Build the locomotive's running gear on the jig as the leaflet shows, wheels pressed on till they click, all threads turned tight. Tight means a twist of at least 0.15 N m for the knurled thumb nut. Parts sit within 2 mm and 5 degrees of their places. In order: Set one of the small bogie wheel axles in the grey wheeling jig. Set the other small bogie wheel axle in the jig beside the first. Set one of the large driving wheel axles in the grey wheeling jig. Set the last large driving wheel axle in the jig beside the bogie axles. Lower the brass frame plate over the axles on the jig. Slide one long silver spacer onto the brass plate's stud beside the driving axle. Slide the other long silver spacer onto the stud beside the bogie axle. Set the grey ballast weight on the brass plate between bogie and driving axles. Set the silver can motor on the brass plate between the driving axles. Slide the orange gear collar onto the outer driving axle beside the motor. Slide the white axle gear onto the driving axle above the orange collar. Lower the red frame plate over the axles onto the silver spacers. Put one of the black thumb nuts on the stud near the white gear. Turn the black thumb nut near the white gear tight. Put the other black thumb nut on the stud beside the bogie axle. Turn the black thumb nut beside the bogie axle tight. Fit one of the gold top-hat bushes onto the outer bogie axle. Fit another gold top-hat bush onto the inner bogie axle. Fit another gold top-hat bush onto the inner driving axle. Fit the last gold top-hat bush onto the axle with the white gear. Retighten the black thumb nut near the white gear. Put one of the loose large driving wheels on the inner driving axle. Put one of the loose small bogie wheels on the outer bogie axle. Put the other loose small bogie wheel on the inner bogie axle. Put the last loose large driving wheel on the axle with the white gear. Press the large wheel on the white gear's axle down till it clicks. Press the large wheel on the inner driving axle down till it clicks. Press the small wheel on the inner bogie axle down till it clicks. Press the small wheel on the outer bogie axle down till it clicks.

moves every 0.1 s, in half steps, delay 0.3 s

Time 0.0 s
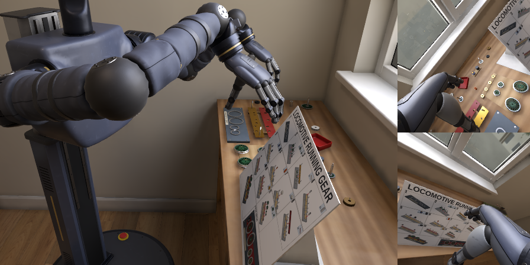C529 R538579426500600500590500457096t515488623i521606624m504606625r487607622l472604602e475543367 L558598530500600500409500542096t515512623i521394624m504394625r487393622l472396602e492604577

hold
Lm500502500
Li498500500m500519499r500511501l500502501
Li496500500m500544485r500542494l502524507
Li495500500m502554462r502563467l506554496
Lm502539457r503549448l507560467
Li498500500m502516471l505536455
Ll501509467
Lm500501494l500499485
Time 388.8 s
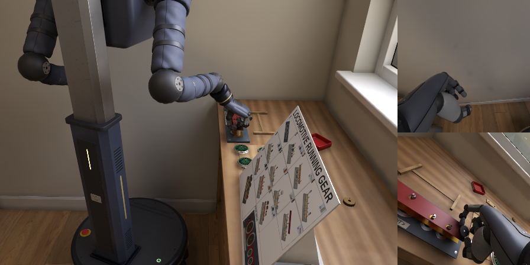C529 R544649532500600501600500499005t505532606i530560608m507545569r490541563l479540557e483579462 L374664604500600500539500408010t515471624i515436626m506456574r490460566l478461559e371581509

Rt507504498i495494497
Rt508505497i494495496
Rt508505497i494494496
R502502500t508505497i495493496
Rt507505496i496492496
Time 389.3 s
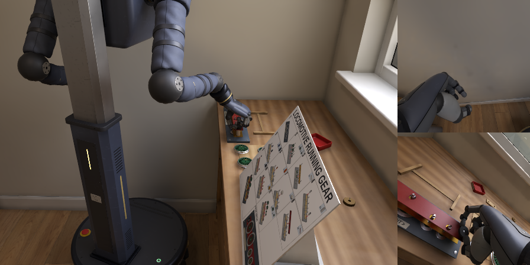C529 R544649532500600501600500499004t508533607i527561609m507545569r490541563l479540557e483579462 L374664604500600500539500408010t515471624i515436626m506456574r490460566l478461559e371581509

Rt506505496
Rt503498499i498499499
Rt501497499i499502499
Rt501496500i500504500
Rt499498500i502503500
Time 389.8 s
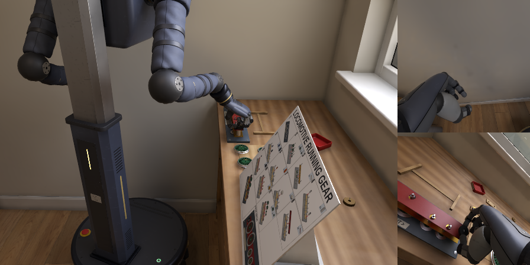C529 R544649532500600501600500499008t516531607i518564609m507545569r490541563l479540557e483579462 L374664604500600500539500408010t515471624i515436626m506456574r490460566l478461559e371581509

Rt494499500i506501500
Rt489501500i510498500
Rt488503500i511496500
Rt492504500i506495500
Rt499506500i500493499
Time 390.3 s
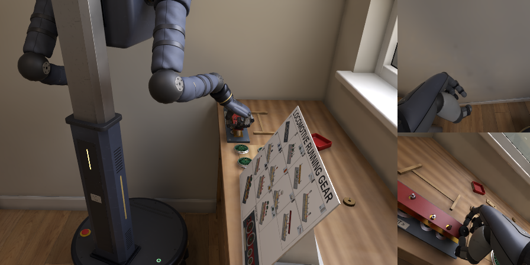C529 R544649532500600501600500499014t515527606i520567608m507545569r490541563l479540557e483579462 L374664604500600500539500408010t515471624i515436626m506456574r490460566l478461559e371581509

Rt505509498i496491497
Rt507509498i495491497
Rt506506499i496494498
Rt506505498i495494497
Rt507504497i495495496
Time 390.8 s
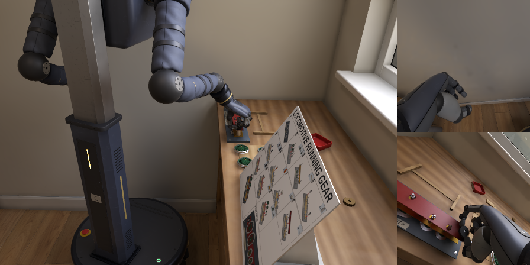C529 R544649532500600501600500499003t506534606i529559608m507545569r490541563l479540557e483579462 L374664604500600500539500408010t515471624i515436626m506456574r490460566l478461559e371581509

Rt508505497i495495496
Rt508505497i495494496
Rt508505497i495493496
Rt507505497i495493497
Rt507505496
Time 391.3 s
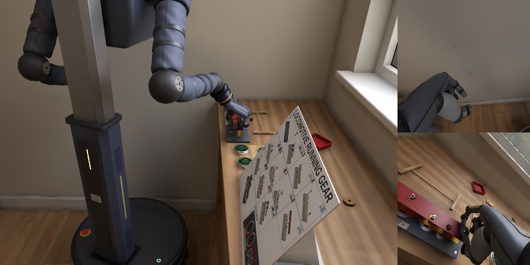C529 R544649532500600501600500499005t509533607i526562609m507545569r490541563l479540557e483579462 L374664604500600500539500408010t515471624i515436626m506456574r490460566l478461559e371581509

hold
Rt502498499i499501499
Rt501496499i499504499
Rt500496500i500504500
Rt496498500i504502500
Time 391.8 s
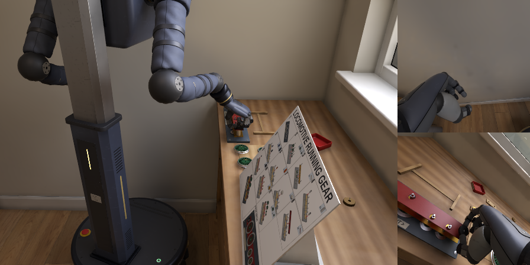C529 R544649532500600501600500499008t517531607i519564609m507545569r490541563l479540557e483579462 L374664604500600500539500408010t515471624i515436626m506456574r490460566l478461559e371581509

Rt491500500i509499500
Rt488502500i511496500
Rt490504500i508495500
Rt496505500i502494499
Rt502508499i497492498
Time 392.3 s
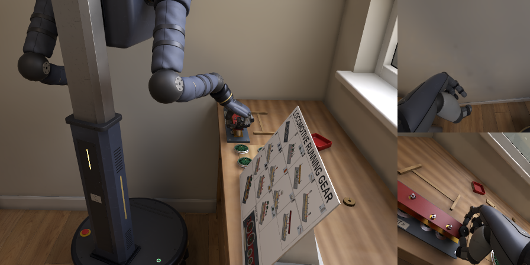C529 R544649532500600501600500499014t513527606i523567609m507545569r490541563l479540557e483579462 L374664604500600500539500408010t515471624i515436626m506456574r490460566l478461559e371581509

Rt506510498i495491497
Rt507506499
Ri496494497
Rt507505498i495495497
Rt507505497
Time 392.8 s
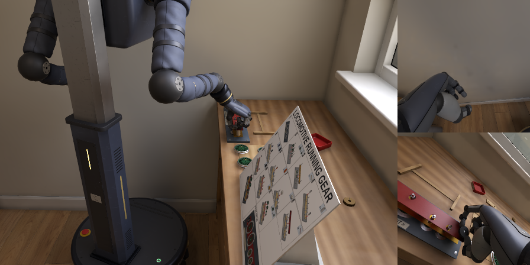C529 R544649532500600501600500499003t506534607i529559608m507545569r490541563l479540557e483579462 L374664604500600500539500408010t515471624i515436626m506456574r490460566l478461559e371581509

Rt508505497i495495497
Rt508505496i495494496
Rt508505496i495493496
Rt507505496i495492496
Ri497492496
